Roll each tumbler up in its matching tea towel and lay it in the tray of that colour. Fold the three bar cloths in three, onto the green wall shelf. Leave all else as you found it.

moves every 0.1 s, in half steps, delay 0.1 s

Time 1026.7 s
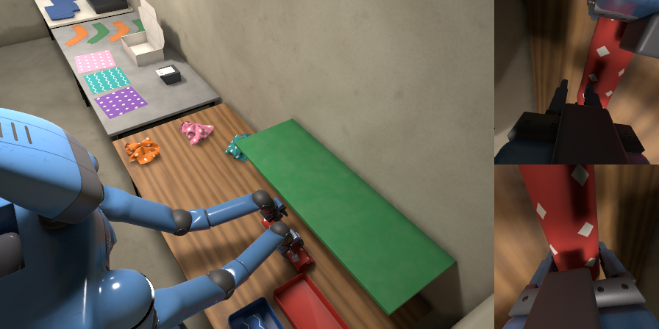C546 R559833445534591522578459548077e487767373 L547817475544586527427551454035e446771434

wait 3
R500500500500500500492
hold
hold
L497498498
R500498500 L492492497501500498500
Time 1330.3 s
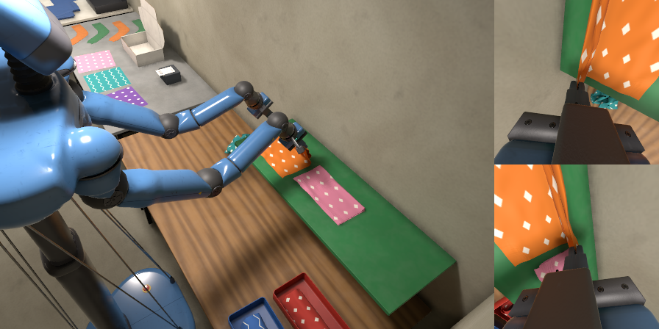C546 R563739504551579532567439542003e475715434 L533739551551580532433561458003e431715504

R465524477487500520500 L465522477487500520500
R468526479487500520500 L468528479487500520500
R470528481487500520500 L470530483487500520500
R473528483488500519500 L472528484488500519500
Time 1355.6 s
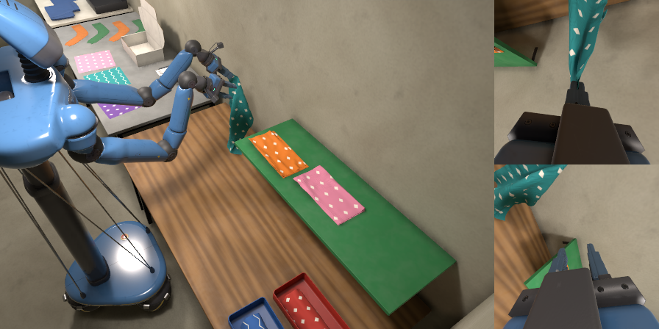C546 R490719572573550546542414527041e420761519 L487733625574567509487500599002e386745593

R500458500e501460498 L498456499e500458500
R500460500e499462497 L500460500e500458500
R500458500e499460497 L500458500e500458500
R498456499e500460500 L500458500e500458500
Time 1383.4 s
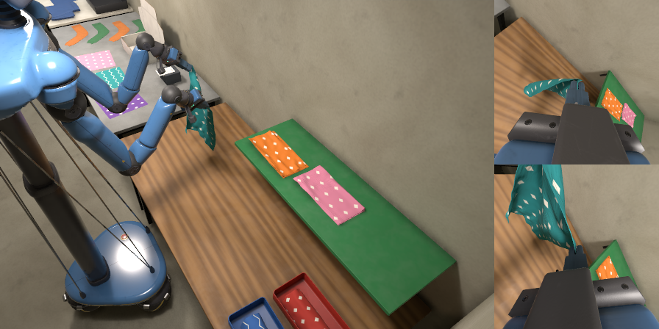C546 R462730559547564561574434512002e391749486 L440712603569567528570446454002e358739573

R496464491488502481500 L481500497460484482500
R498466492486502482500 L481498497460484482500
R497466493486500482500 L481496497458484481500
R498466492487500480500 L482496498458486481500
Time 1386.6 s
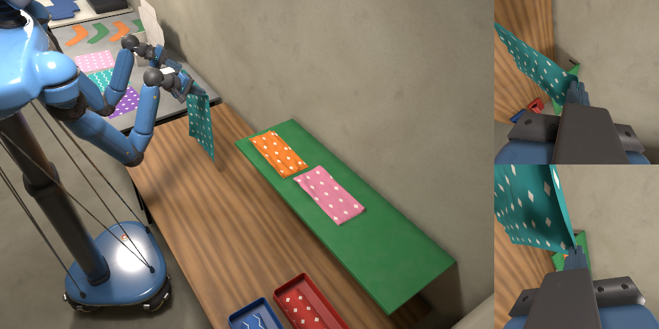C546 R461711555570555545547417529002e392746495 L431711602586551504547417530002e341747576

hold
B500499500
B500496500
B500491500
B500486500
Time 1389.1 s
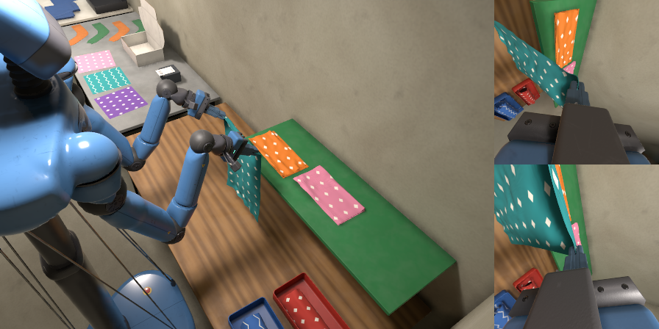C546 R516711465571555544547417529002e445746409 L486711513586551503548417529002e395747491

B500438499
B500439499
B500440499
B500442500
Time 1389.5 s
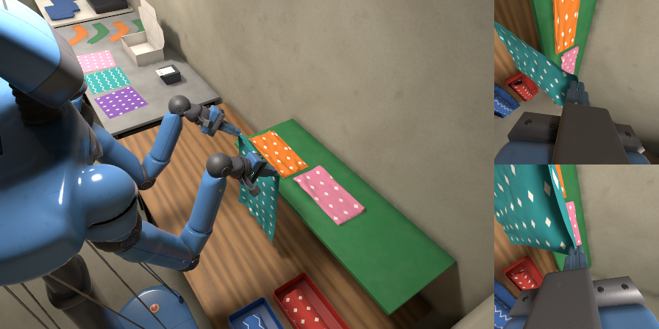C546 R530711441571555544547417529002e459746386 L501711489586551503548417529002e409747467

B500444500
B500447499
B500450499
B500453499
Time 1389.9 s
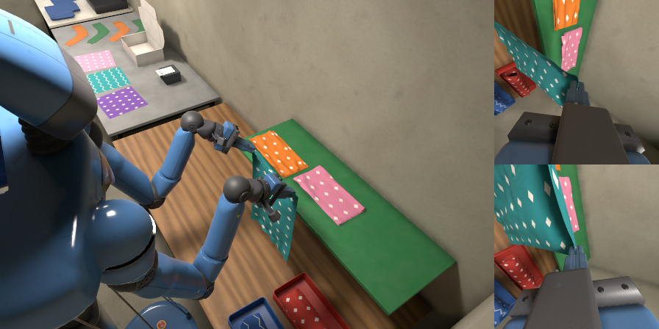C546 R543711420571555544548417528002e472746364 L514711468586551503548417529002e422747446

B500456500
B500459500
B500463499
B500467499
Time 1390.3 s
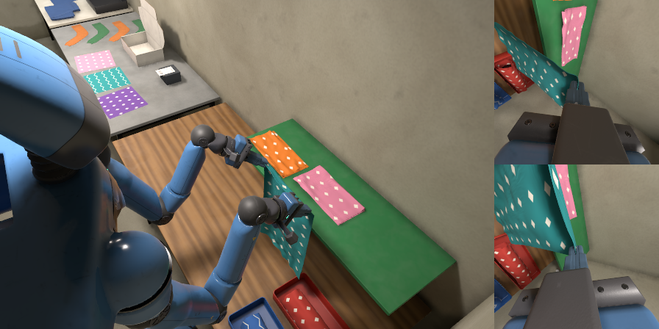C546 R553711404571555544548417528002e482746347 L524711451586551503548417529002e433747429

B500472500
B500476500
B500480500
B500485500
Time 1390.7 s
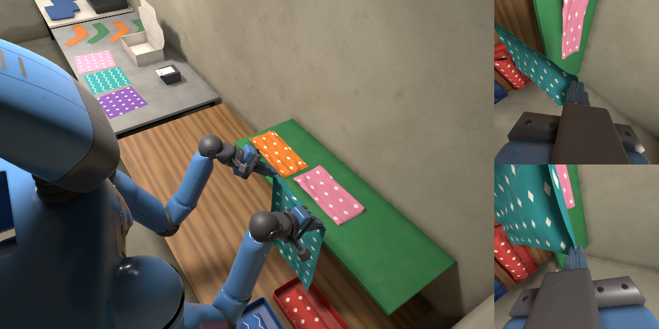C546 R559711393571555544548417528002e489746336 L530711441586551503548417529002e439747417

B500490500
B500495499
hold
hold
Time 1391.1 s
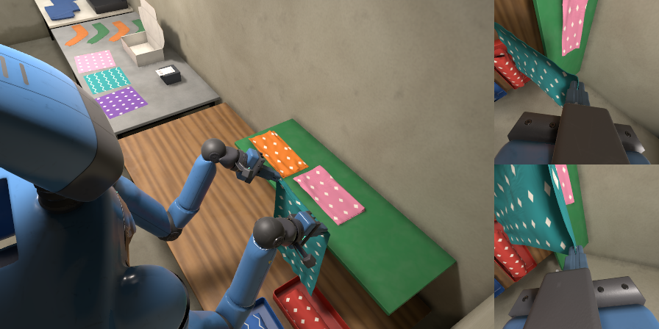C546 R561711389571555543548417528002e491746332 L532711437586551503548417529002e442747413

hold
hold
hold
hold
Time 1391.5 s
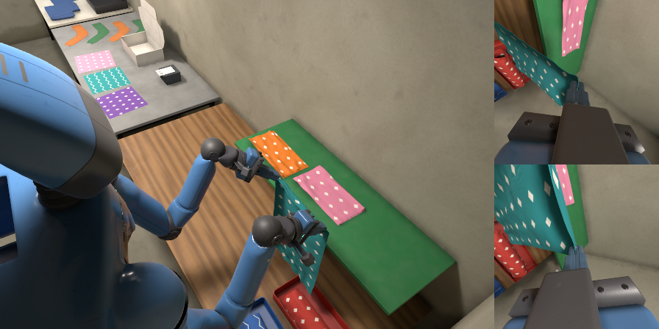C546 R561711390571555543548417528002e491746332 L532711438586551502548417529002e442747413

hold
hold
hold
hold
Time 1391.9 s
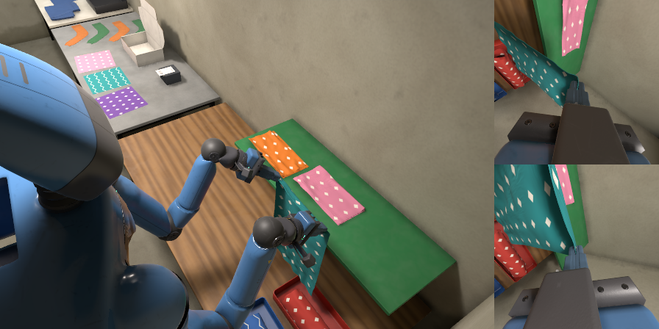C546 R561711390571555543548417528002e491746332 L532711438586551503548417529002e442747413

hold
hold
hold
hold
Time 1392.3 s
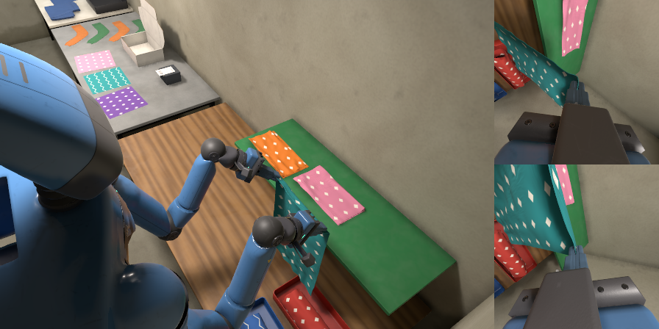C546 R561711390571555543548417528002e491746332 L532711438586551503548417529002e442747413

hold
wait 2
R505480491502500497500 L505480491502500497500
R513458482504500493500 L513458482504500493500
R523440474506498490500 L523438474506498490500
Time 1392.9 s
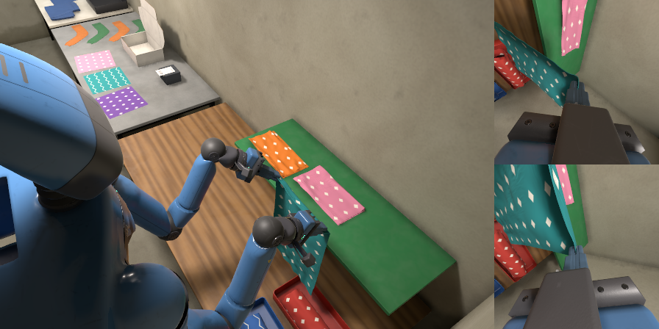C546 R561709389572554544547416528002e492745332 L532709437587550503547416528002e443746413

R530428469507498488500 L529426468508498486500
R536422468508500486500 L533422464508498486500
R539422467507500485500 L535422465508498486500
R539422467507498485500 L537422466508498486500
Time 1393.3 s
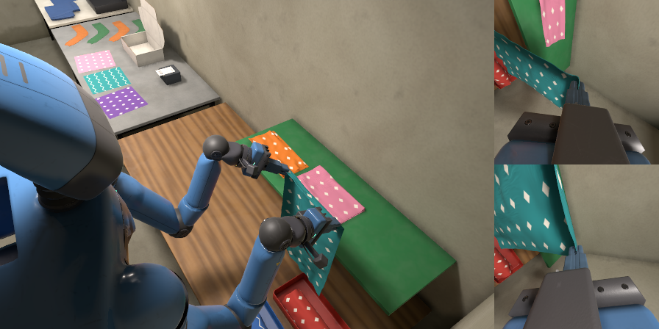C546 R568695383575546547539411524002e501741335 L538694431591542507539411524002e453742413

R539424467508498486500 L540424465507500485500
R541426467507500488500 L541426467506500487500
R546428467506500490500 L543428468506500490500
R549430469505500491500 L547432468505500491500
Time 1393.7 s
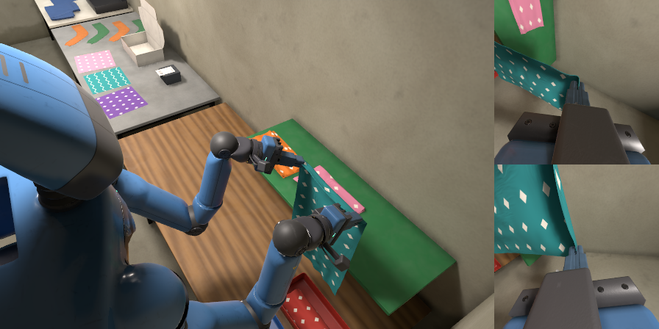C546 R576678376579536550530407519002e513734335 L547677423594532509530407519002e466734411

R554432469505500491500 L553434471505500491500
R560440473506500490500 L561440476505500491500
R568450480506500490500 L568450480505500491500
R572466490 L572466490
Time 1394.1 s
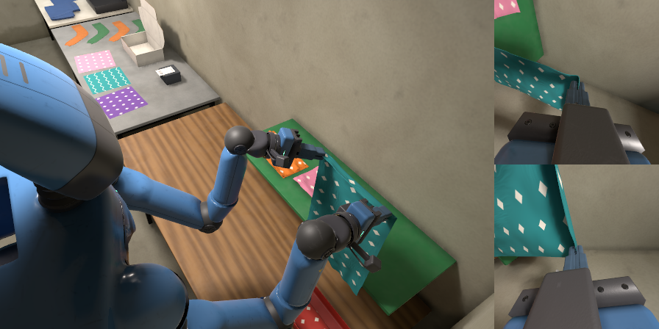C546 R589663369581529551524404516002e527725332 L559663417596526510525404515002e478724407

R573478500500500500500 L572480501
R573486511 L573488511500500500500
R572490516499502502500 L573492518499500502500
R571494522499502502500 L573494523
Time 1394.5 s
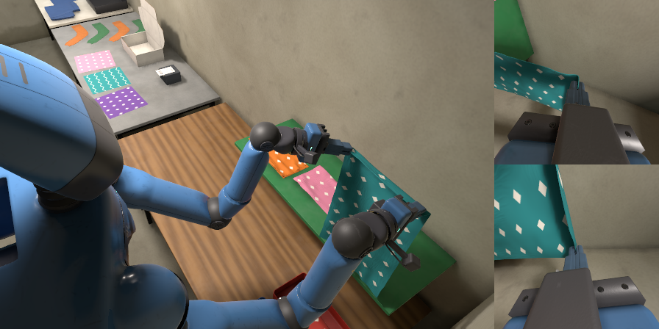C546 R605658369581527551523404515002e534718330 L575658416596525511523404514002e485715406

R571496526499500502500 L571496526497500501500
R565498528499500502500 L562500528
R557500530 L556502531499500502500
R551502531499500502500 L553502532499500502500
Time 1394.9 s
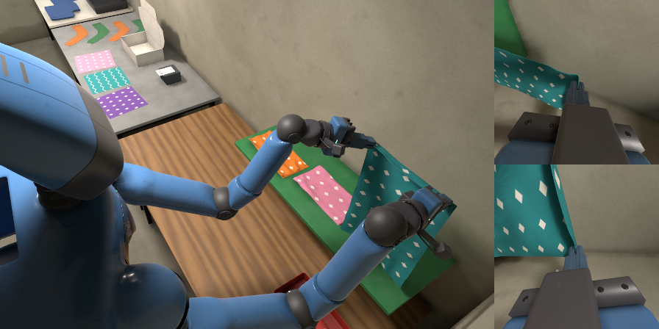C546 R621657374581530551525404516002e539710331 L591657421596527510525404516002e490707408

R550504530 L550504533499500502500
R550504530499500502500 L550506533499500502500
R550506533 L550506533
R549504532 L549506532497500501500
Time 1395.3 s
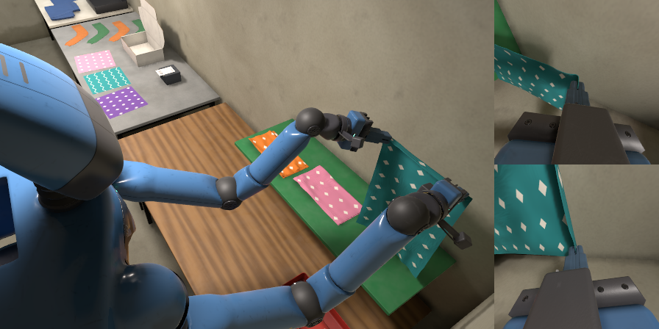C546 R633658380580531551527405516002e542704333 L603658428595529510527405516002e493699412

R547504531497500501500 L546506532
R540506527 L540506531
R533506522 L533506527
R529504522 L530506523
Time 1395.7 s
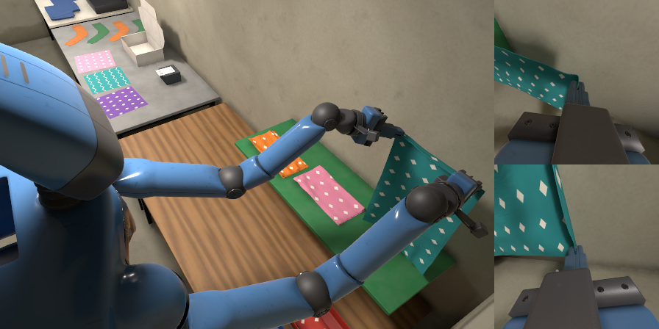C546 R644659387580533550528406518002e545696335 L614659434595529509527405517002e496690415

R530504520 L530508520
R530508520 L530512520
R526512518 L526512518
R516508512 L516506512
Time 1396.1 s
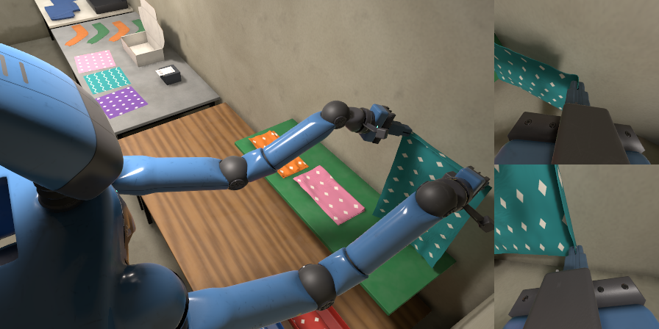C546 R651661392580533550528406518002e546691337 L621661439595529509527405518002e497683417

hold
L497498501
hold
hold
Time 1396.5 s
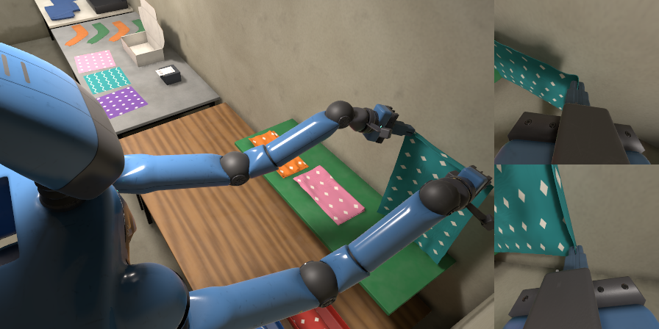C546 R653662393580533550528406518002e546689338 L623662441595529510527405518002e498680417

hold
hold
hold
hold
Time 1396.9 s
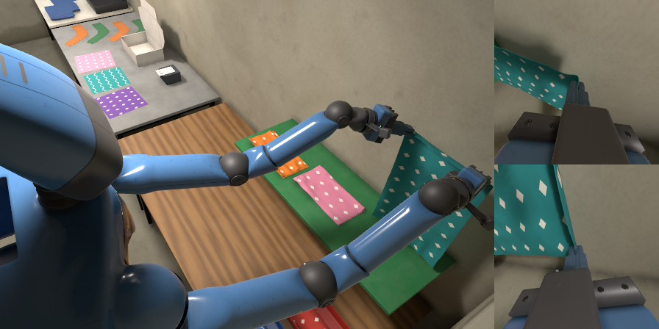C546 R653662393580533550527406518002e546689338 L623662441595529510527405518002e498681417

hold
hold
hold
R499510502 L500510500
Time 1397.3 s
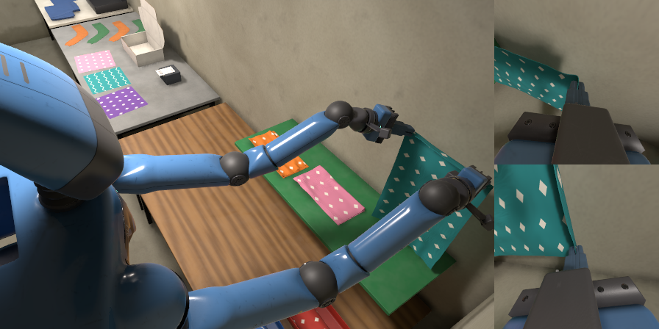C546 R653662393580533550528406518002e546689338 L623662441595529510527405518002e498681417

R502522504499500502500 L503522502499500502500
R503526502 L503526502
R500524500499500502500 L498524499498500503500
R486524492498500503500 L486524492497500505500
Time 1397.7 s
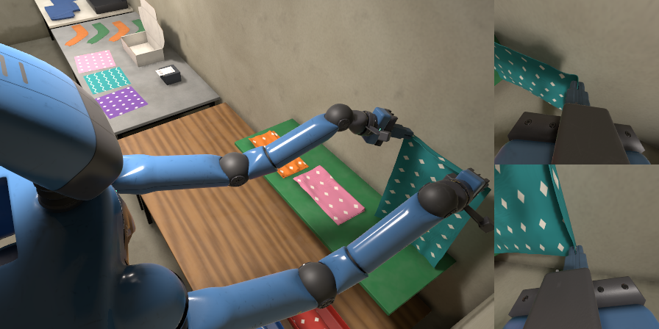C546 R653666394580534550528406518002e546691338 L624666441595530509528406518002e497682417

R473518483496500507500 L473518483497500505500
R467514478496500507500 L466512479497500505500
R465510477497500505500 L464510478497500505500
R464512478497500505500 L465512477497500505500
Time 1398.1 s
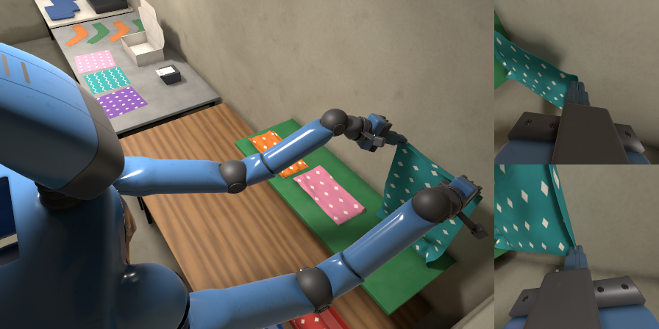C546 R649670391578538549532408520002e544696336 L619670438594534509532407520002e496689416

R464514478497500505500 L465516477497500505500
R465520477496500507500 L465520477496500507500
R465522477496500507500 L465522477496500507500
R465524477496500507500 L465524477496500507500
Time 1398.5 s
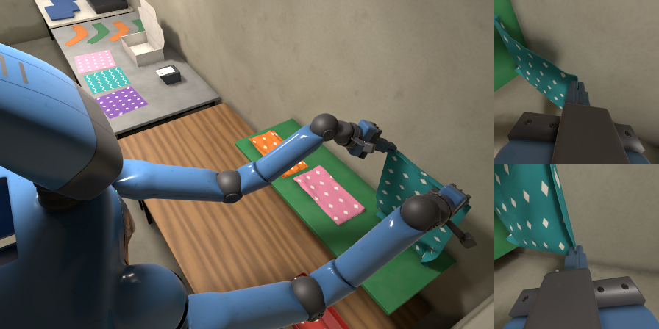C546 R641674386577542548536409523002e542703335 L611674433592538508536409523002e493697414

R463524476496500507500 L463524476496500507500
R462524475497500505500 L462524477497500505500
R462524475497500505500 L462524477497500505500
R462524477496500507500 L463524476497500505500
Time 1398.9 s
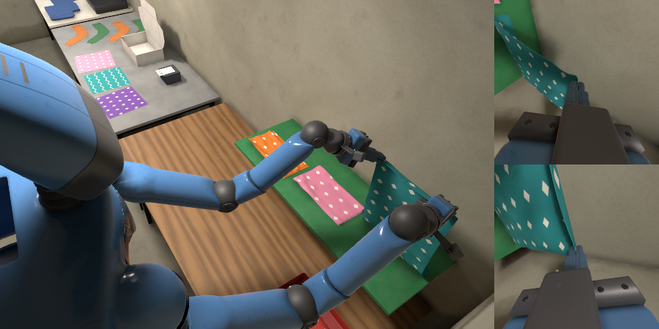C546 R633679380575547547540412525002e539710332 L603679428590543507540412525002e490706412

R464524478 L463524476497500505500
R465524477498500503500 L463524476497500505500
R465524477498500503500 L465522477
R462524477497500505500 L465522477498500503500
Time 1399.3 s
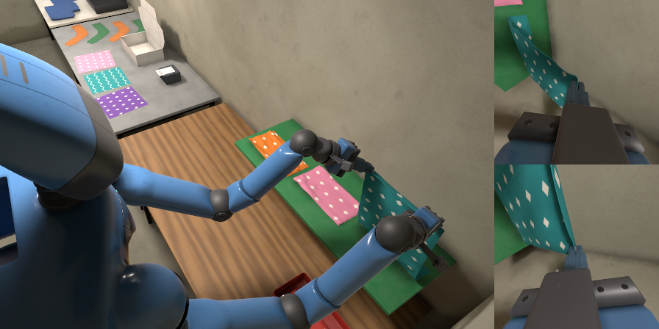C546 R625685375573550546543414526002e535717330 L595685423589546506543414527002e486713409

R462522477 L463524476
R463522476498500503500 L463524476498500503500
R463524476 L462524477498500503500
R465524477496500502500 L464522478498500503500
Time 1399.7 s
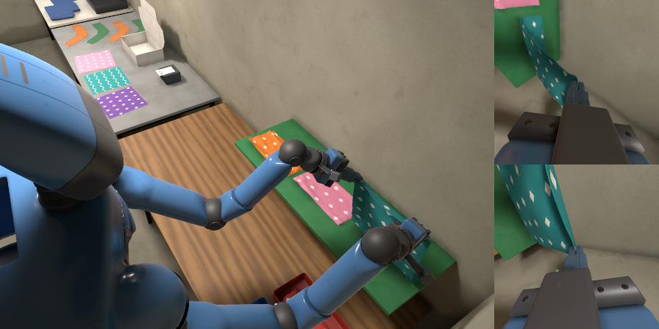C546 R617690370572553545545415528002e530723327 L587690418588548505545415528002e481720406

R467524478 L467522478
R470522480498500503500 L470522480498500503500
R471522482 L472522481
R471522482 L472522481
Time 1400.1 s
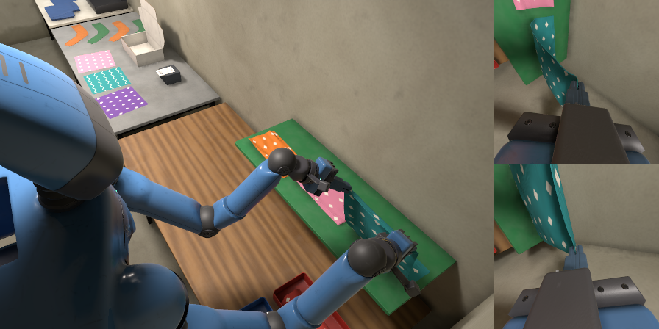C546 R609695365571555544546416529002e525729324 L580695413587549505546416529002e476726404

R474520482499500502500 L471522482499500502500
R479516485 L478516487
R485510491 L486510489
R493506496
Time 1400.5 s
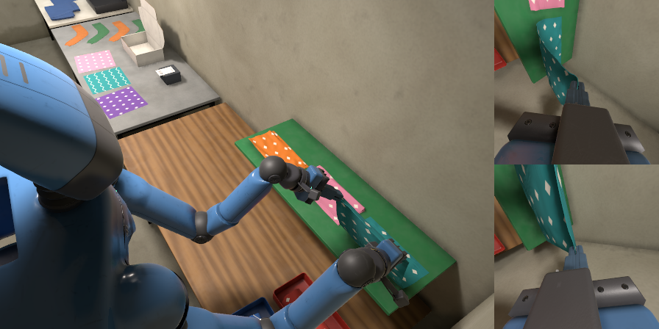C546 R604700362571555544547417529002e521734321 L574700409586550504547417529002e472731401

R498502499499500502500
L502500501499500502500
L499500502
hold
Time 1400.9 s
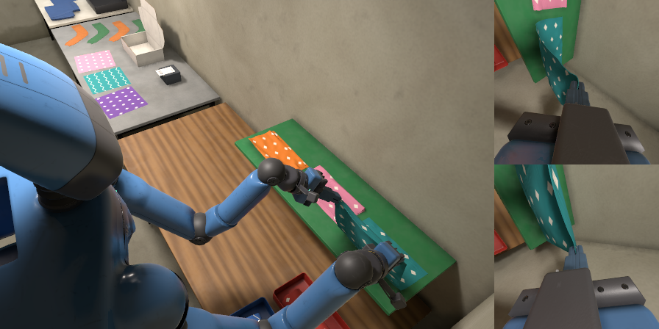C546 R603700361570556544547417530002e520734321 L573700408586551504547417530002e471731401

hold
hold
hold
hold
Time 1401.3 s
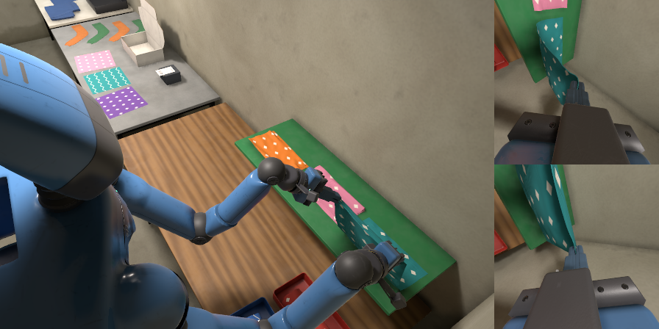C546 R603700361570556544547417530002e520734321 L573700409586551504547417530002e471731401

hold
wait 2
R510500506 L510500506
R524500514 L524500514
R538502523 L538502523501500498500
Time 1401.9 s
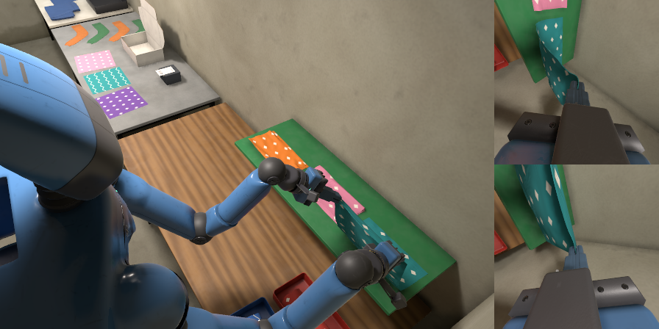C546 R604701361570556544548417530002e521734321 L574700409586551504548417530002e471731401

R548504529501500498500 L548504529
R551504531 L551504531
R550504530501500498500 L550506530
R548506529 L548506529501500498500
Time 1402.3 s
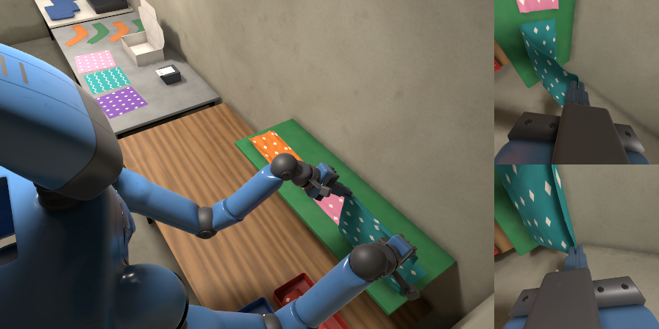C546 R614701367570556544547417529002e524730324 L584701415586550504547417529002e476727404

R548506529501500498500 L547504531
R548504529502500497500 L547506531502500497500
R548506529 L548506529
R548510529502500497500 L548510529502500497500
